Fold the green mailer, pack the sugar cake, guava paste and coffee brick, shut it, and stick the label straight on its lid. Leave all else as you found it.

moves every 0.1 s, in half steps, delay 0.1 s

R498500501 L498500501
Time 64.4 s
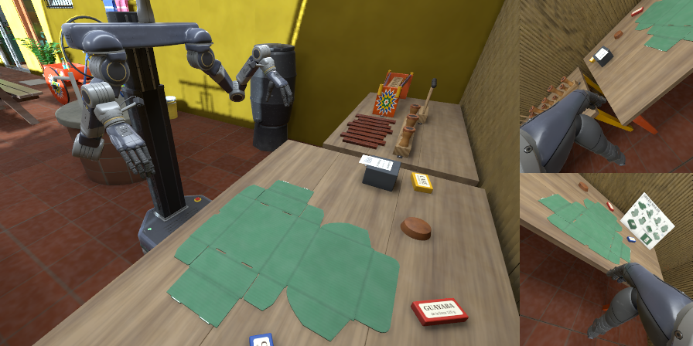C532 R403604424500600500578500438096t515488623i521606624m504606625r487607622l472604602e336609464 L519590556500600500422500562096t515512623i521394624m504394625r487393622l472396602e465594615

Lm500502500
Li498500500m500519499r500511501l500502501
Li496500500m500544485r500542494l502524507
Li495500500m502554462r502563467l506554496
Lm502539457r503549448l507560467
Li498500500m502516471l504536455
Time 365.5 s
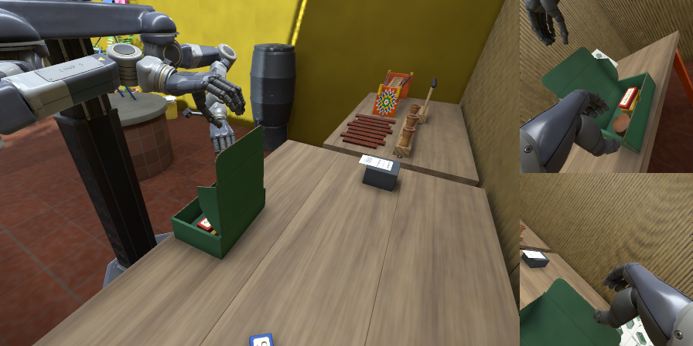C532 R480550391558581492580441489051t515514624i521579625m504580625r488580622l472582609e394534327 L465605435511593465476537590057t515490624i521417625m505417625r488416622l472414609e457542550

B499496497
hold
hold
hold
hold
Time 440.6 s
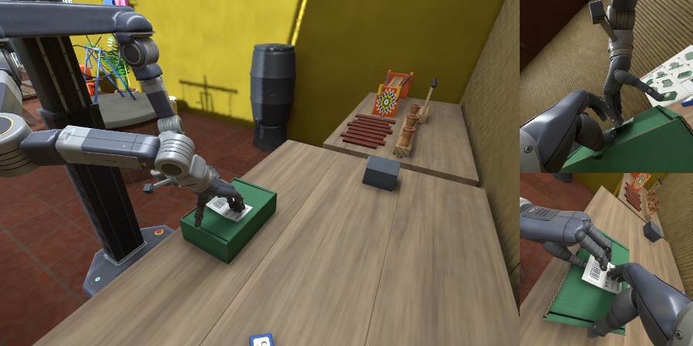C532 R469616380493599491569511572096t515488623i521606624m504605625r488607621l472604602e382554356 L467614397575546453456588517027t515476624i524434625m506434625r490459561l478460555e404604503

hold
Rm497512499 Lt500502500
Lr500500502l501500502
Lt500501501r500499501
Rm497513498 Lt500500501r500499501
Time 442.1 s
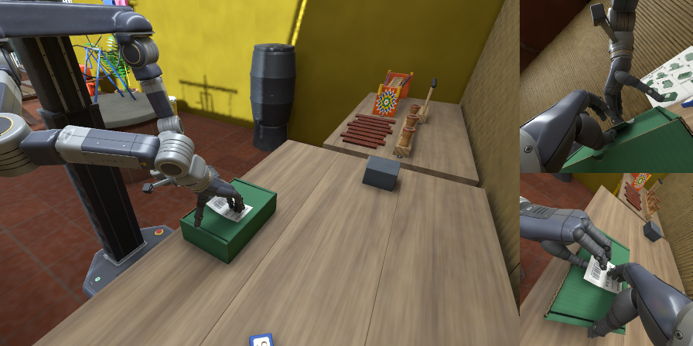C532 R469616380493599491569511571096t515488623i521606624m504607625r488607621l472604602e382554356 L466613397575546453457589517024t515473624i524434625m506434625r490460566l478461560e403604503

L488500510
L485500513
L481500515
L480500516499500498500
L479500515
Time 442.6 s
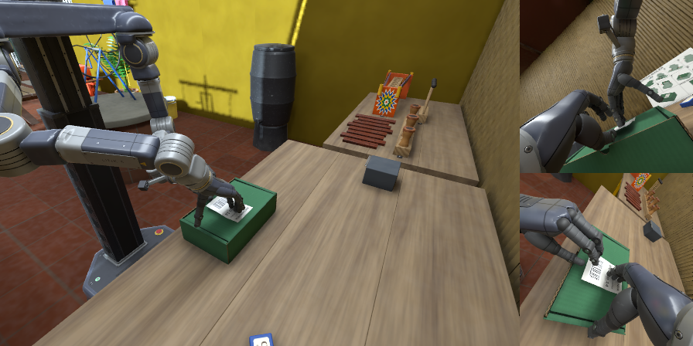C532 R469615380493599491569511571096t515488623i521606624m504607625r488607621l472604602e382554356 L461613401575545453457589517024t515473624i524434625m506434625r490460566l478461560e391605505

L479498512499500498500
Rm499512498 L486500509
L497502505
hold
Rm499511499
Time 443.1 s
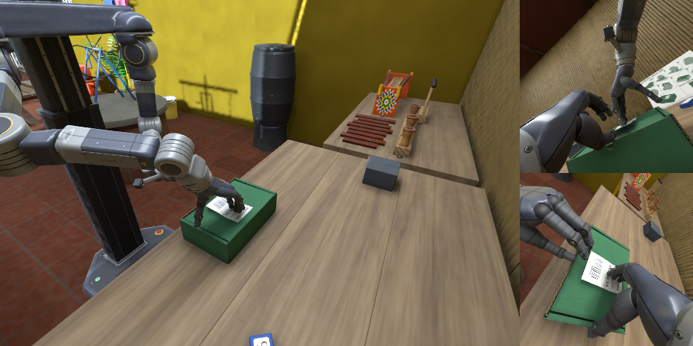C532 R469616380493599491569511571096t515488623i521606624m504607625r488607621l472604602e382554356 L458612403576544452458589516024t515473624i524434625m506434625r490460566l478461560e381605504

hold
hold
Rm499508499
L506502501
hold
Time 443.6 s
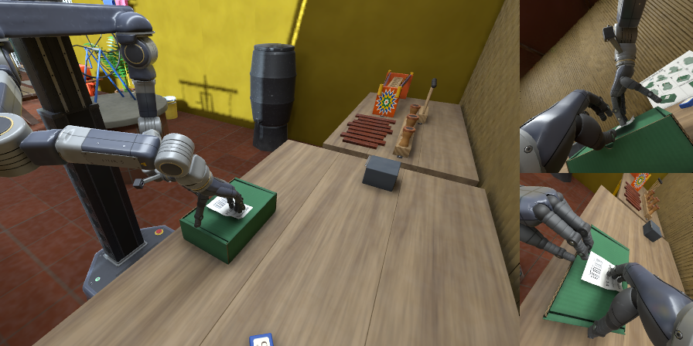C532 R469616380493599491569511571096t515488623i521606624m504609625r488607621l472604602e382554356 L458612403576544452458589516024t515473624i524434625m506434625r490460566l478461560e381605504

Rm499507500
L503502500
Rm499506500
Rm499506500
hold
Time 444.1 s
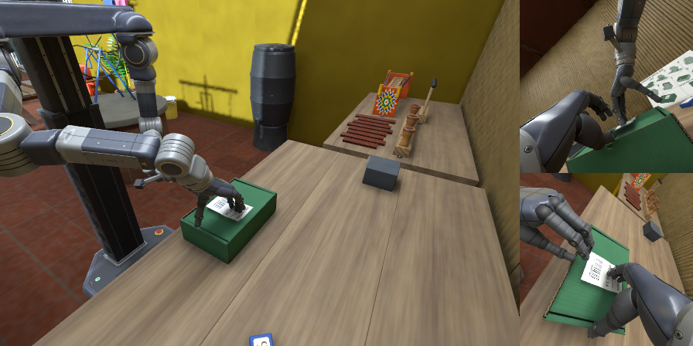C532 R469616380493599491569511571096t515488623i521606624m504608625r488607621l472604602e382554356 L458613403576544452458589516024t515473624i524434625m506434625r490460566l478461560e382605504

Rm499505500
hold
hold
Rm499504500
hold
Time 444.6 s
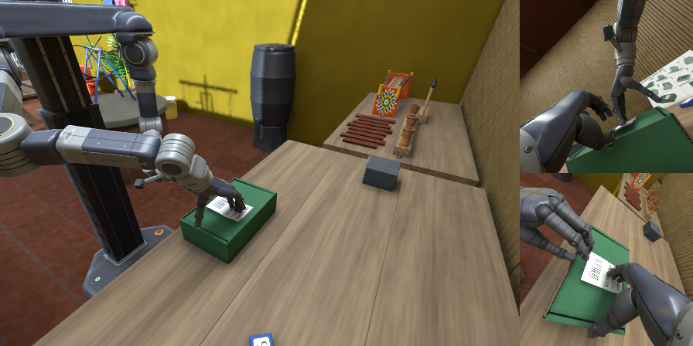C532 R469616380493599491569511571096t515488623i521606624m504608625r488607621l472604602e382554356 L458613403576544452458589516024t515473624i524434625m506434625r490460566l478461560e382605504

Rm499504501
hold
Rm499504501
Rm500504501
Rm500503501
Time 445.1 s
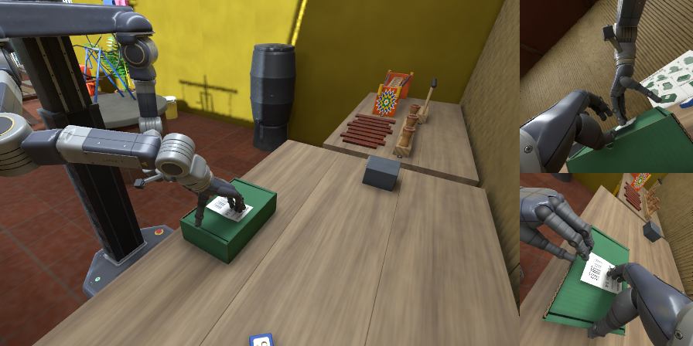C532 R470616380493599491569511571096t515488623i521606624m504607625r488607621l472604602e382554356 L458613403576544452458589516024t515473624i524434625m506434625r490460566l478461560e382605504

hold
hold
hold
hold
Rm500503501
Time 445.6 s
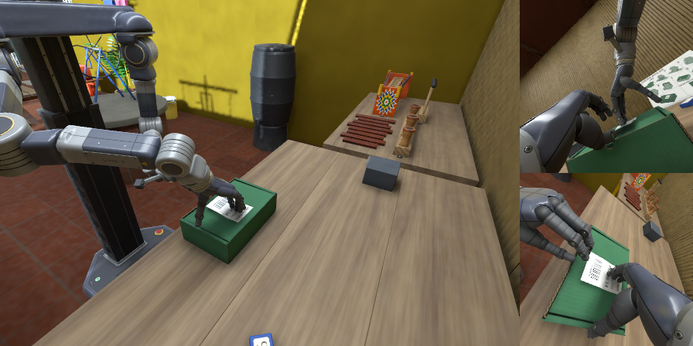C532 R470616380493599491569511571096t515488623i521606624m504607625r488607621l472604602e382554356 L458613403576544452458589516024t515473624i524434625m506434625r490460566l478461560e382605504

hold
Rm500502501
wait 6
Rm500501501
hold
hold
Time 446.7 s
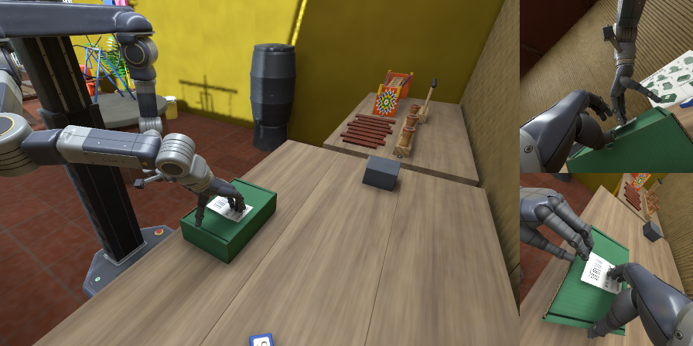C532 R470616380493599491569511571096t515488623i521606624m504607625r488607621l472604602e382554356 L458613403576545452458589516024t515473624i524434625m506434625r490460566l478461560e382605504

Rm500501502
hold
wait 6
Rm500501501
hold
hold
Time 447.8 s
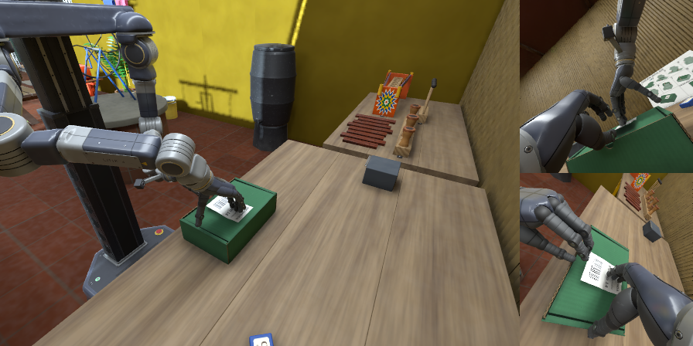C532 R470616380493599491569511571096t515488623i521606624m504607625r488607621l472604602e382554356 L458613403576545452458589516024t515473624i524434625m506434625r490460566l478461560e382605504

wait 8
Rm500500501
hold
hold
hold
hold
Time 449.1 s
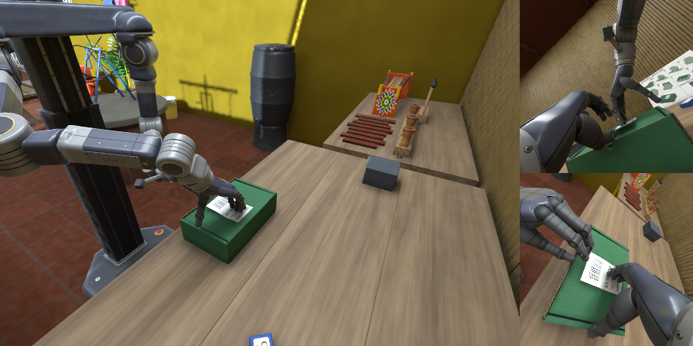C532 R470616380493599491569511571096t515488623i521606624m504607625r488607621l472604602e382554356 L458613403576545452458589516024t515473624i524434625m506434625r490460566l478461560e382605504

hold
hold
hold
hold
hold
hold
hold
hold
hold
Rm500500502
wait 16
Rm501500501
hold
hold
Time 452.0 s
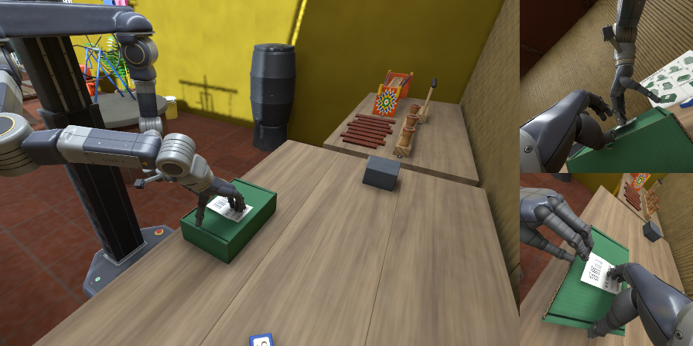C532 R470616380493599491569511571096t515488623i521606624m504607625r488607621l472604602e382554356 L458613403576545452458589516024t515473624i524434625m506434625r490460566l478461560e382605504

hold
Rm500500502
hold
hold
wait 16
Le510500502
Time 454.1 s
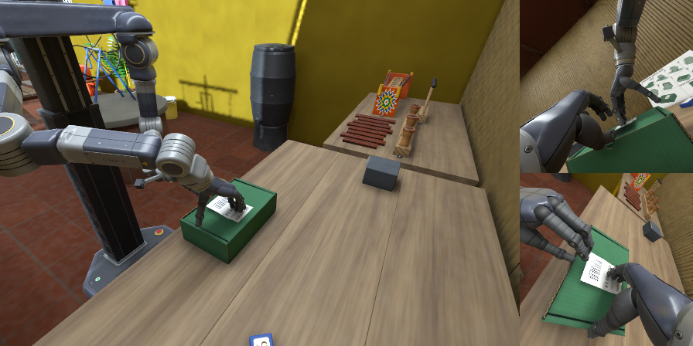C532 R470616380493599491569511571096t515488623i521606624m504607625r488607621l472604602e382554356 L458613403576545452458589516024t515473624i524434625m506434625r490460566l478461560e382605504

hold
Le511500504
hold
L521496506507506505500
L545488517512512511500
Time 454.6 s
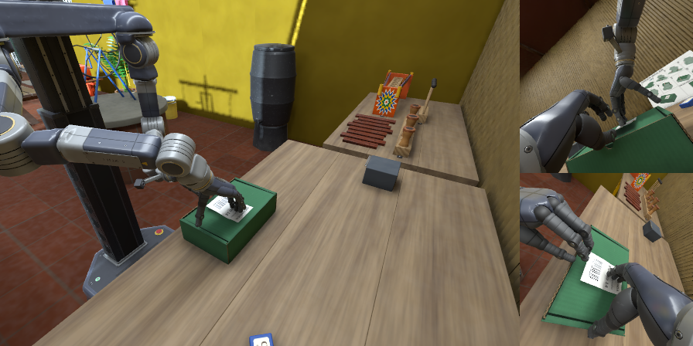C532 R470616380493599491569511571096t515488623i521606624m504606625r488607621l472604602e382554356 L458613403576544452458589516024t515473624i524434625m506434625r490460566l478461560e384605505

L551486521514514514500
L548488520514514511500
L545490520514512511500e502502493
L540490517512510511500
L529490510508508506500
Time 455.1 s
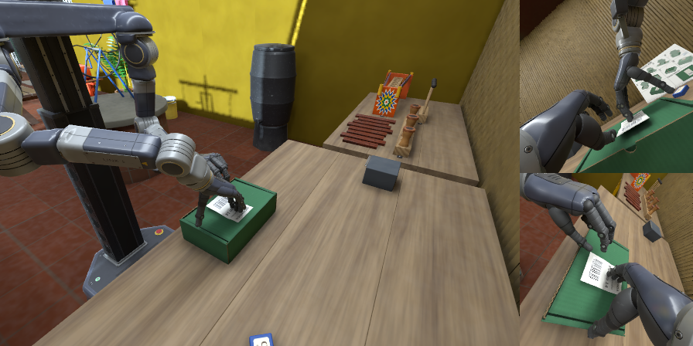C532 R470616380493599491569511571096t515488623i521606624m504606625r488607621l472604602e382554356 L470610408564559451451581533024t515473624i524434625m506434625r490460566l478461560e378605504

L521492506505506503500
L519494508504504505500
L520496509505504506500
L518496506507506505500
L518496506507506505500
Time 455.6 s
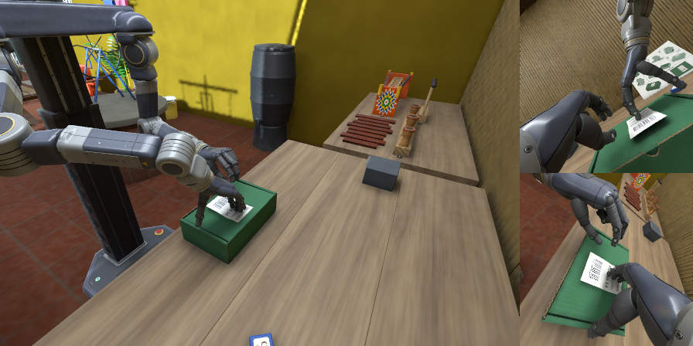C532 R470616380493599491569511571096t515488623i521606624m504606625r488607621l472604602e382554356 L477608410558565451449576540024t515473624i524434625m506434625r490460566l478461560e383605504

L519496508507504505500
L525494508507506505500
L534492513509510508500
L541488515512512511500
L541492513512514511500e551498492
